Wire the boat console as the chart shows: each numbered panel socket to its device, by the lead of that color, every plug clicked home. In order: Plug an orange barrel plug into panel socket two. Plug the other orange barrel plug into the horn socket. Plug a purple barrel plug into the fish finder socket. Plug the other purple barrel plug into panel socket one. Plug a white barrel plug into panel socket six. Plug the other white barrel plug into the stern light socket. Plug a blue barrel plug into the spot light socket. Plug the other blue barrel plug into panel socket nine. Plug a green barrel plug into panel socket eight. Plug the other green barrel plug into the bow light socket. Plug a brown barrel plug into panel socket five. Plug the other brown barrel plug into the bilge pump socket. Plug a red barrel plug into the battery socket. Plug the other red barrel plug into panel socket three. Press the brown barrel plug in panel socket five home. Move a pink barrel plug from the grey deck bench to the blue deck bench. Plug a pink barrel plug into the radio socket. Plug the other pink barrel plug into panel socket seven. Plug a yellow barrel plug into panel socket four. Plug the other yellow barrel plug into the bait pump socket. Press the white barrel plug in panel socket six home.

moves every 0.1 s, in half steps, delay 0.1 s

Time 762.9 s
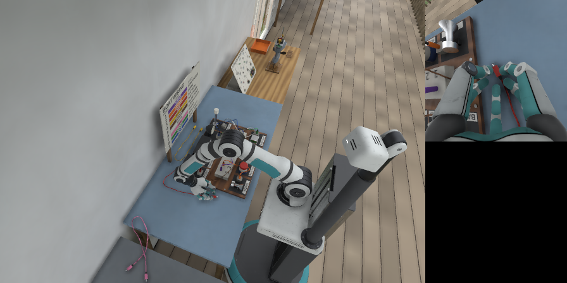C548 R513837448564577498423564502030t500477647i522493647m514519647r486519646l478493647e531706433

R518514499
R510516500t500502500i498500500m499498500r501499500l502501500
R506512501t500505500i495501500m497495500r503496500l505502500
R504508501t500508500i492502500m495493500r505493500l508503500
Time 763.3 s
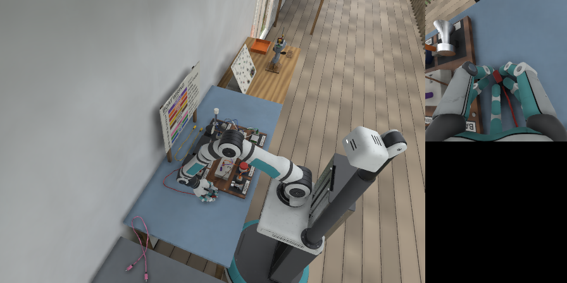C548 R516840448564577498423564502028t500478647i522493647m513517646r487517646l478493647e531707434

Rt500510500i490503500m497497500r506493501l510503500
R502504502t500505500i495502500m496497500r503497501l505502500
Rt500503500i497501500m498500500r501500500l503501500
Rt500502498i496501497m496497498r504497497l504501497
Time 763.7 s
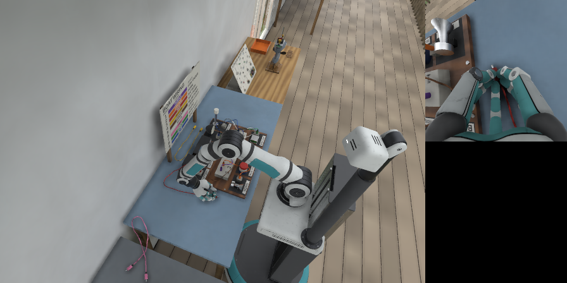C548 R516841448564577498423564502012t500487647i513496647m510511647r490510647l487496647e530708434

R502500500t500504497i493502495m494495496r506495495l507502495
Ri493502495l507502495
R500498502t500502499i496502498m495496497r505496497l504502498
R500498502t500503498i495502497m493495496r506495496l506502497
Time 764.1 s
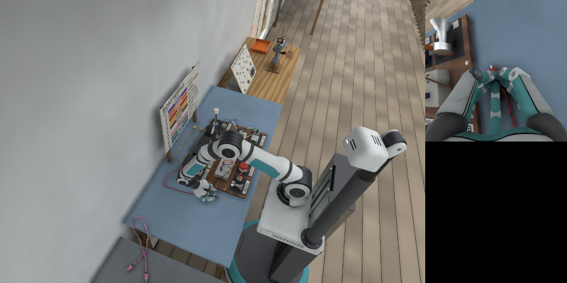C548 R516841448564577498423564502008t500489645i510497645m510509646r491509645l490496645e530708434

hold
Rt500503499
hold
hold
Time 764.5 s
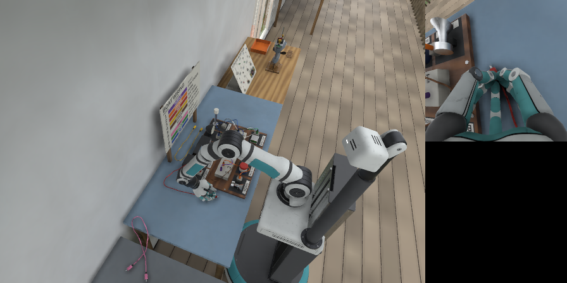C548 R515841448564577498423564502008t500489645i510497644m510509646r491509645l490497645e530708434

hold
Ri495501498
R502496502
R502494502
R502490500
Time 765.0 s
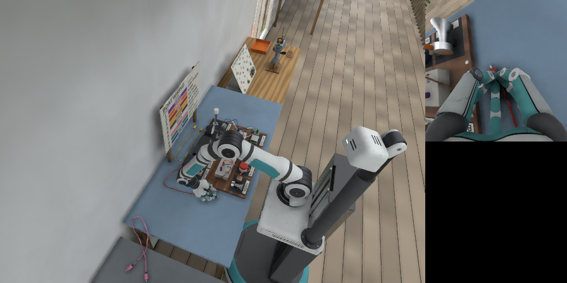C548 R515841448564577499423564502008t500490645i510498645m510509646r491509645l490497645e530708434

R502484500i495501497
R500480502487500506500
R499480506464496517500
R498480511452492525500
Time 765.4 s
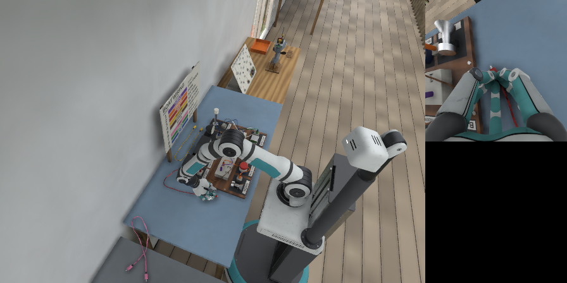C548 R515838447563578496422563499008t500490645i510498645m510509646r491509645l490497645e532706435

R496480511449492530500
R496482509452490535500
R494484509455490541500
R496486509457488544500
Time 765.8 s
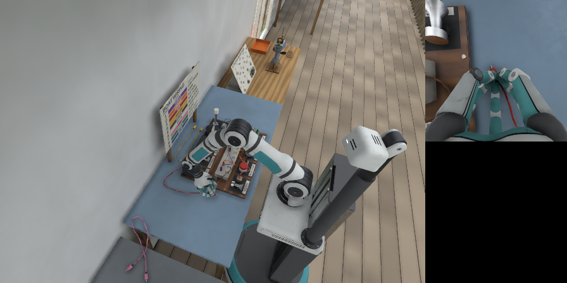C548 R513835449546583469412539474008t500490645i510498645m509508646r491509645l490497645e539699444

R496488511462486548500
R496490509468486549500
R495490507475486551500
R497492505479486553500
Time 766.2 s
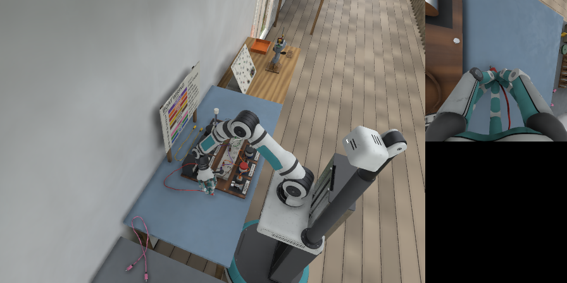C548 R511832450518582446409492458007t500490645i509498644m509508645r491508645l490497645e547695454

R499496504483486554500
R499500504489486553500
R500502502495486552500
R502502500501486551500
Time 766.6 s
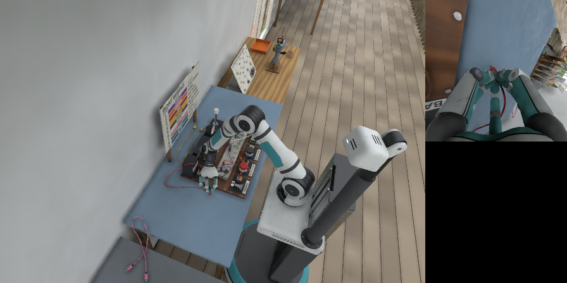C548 R509832451495578438423458453007t500490645i509498644m509508645r491508645l490497645e552694458

R504504497507486550500
R504508497511486547500
R505510495514486544500
R505508495514488534500
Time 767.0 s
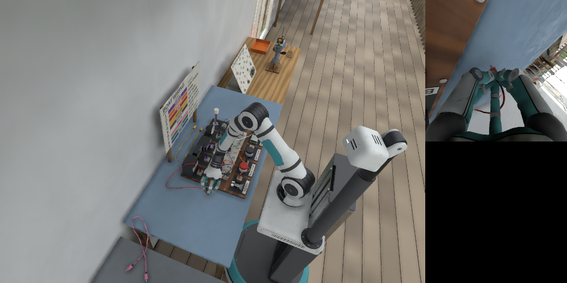C548 R509833450470574440452434443007t500490645i509498644m509508645r491508645l490497645e556693462

hold
hold
hold
hold
hold
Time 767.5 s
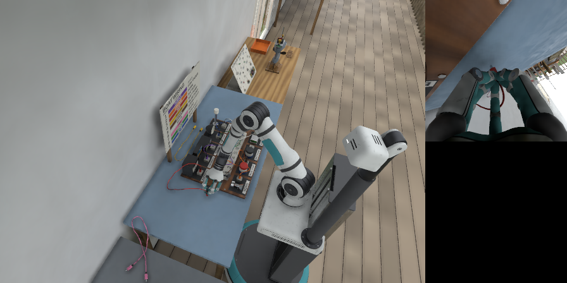C548 R509834450465573442461432438007t500490645i509498644m509508645r491508645l490497645e556692462

R502498498500500502500
hold
hold
hold
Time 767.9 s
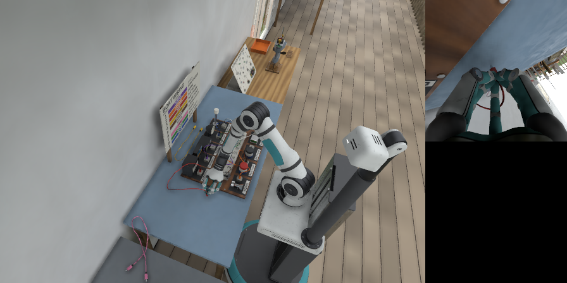C548 R509834450464573442462432437007t500490645i509498644m509508645r491508645l490497645e556692462

hold
hold
R504508501496500501500i496501498m494496497r506496497l505501498
R505518503494500503500m495497497r506497497l504501498
R505516505498500502500t500502499
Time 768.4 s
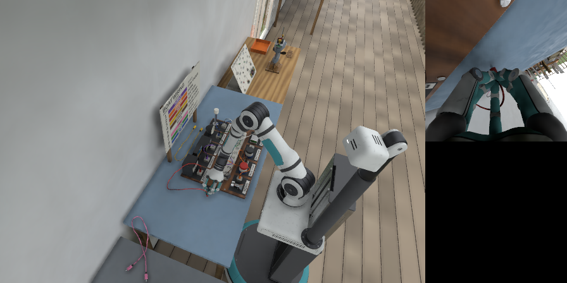C548 R509836450464572441462431439007t500490645i510498645m509509646r491508645l490497645e556693463

R505508507504500497500r506497497
R508506509509500494500t500501499i498500499m496497498r504498498l502500499
R507504507515500491500t500498501i502499501m498499500r502500500l499499501
R507500503527500483500t500496501i504498502m499500500r501501500l497498501
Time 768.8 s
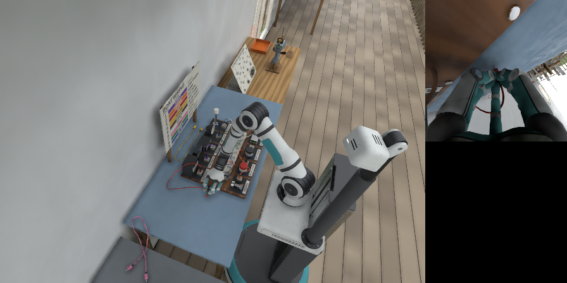C548 R510837452465575444461434436012t500489645i510498645m509512647r490512647l490497645e556695464

R504496497538500475500t500497501l497498501
R501494494542498472500
R499494494542498474500m498498499r503499499
R499494494538500477500m498497499r504499499
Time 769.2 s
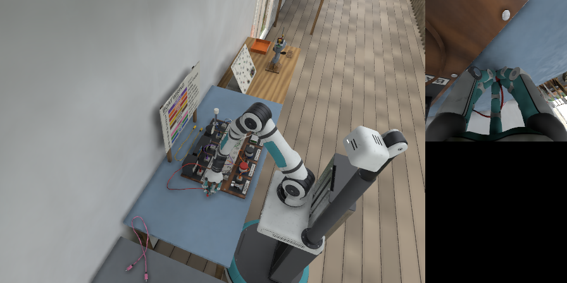C548 R511836452480592466452460422016t500486646i513496646m510513647r489513647l487495646e556686453

R499496494533500480500r504499499
R499496496531500482500m497498498r505499499
R499496494529500482500m496498498
R499496494527500483500m495499498
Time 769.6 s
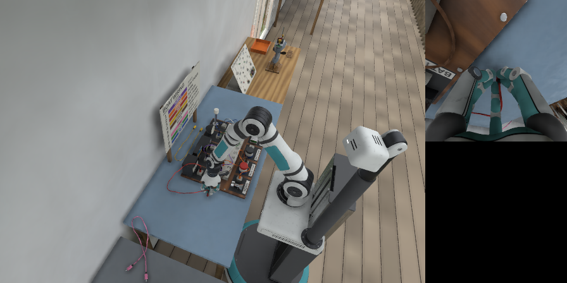C548 R511835452495600491448490415014t500486646i513496647m511511647r490511647l486495646e553681439

R499498494527500483500m494499498r505500499
R499498494529500482500
R499498494531500482500m493499498r506500499
R497500496529500482500r506501499
